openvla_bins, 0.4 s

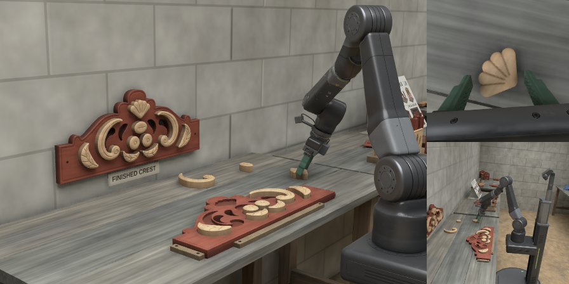R 302 89 1965, -38 86 34, 38 -19 90, 75. Base. Camera 533, 1 -98 -21

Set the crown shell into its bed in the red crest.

125 134 130 127 127 128 82 128 128 128
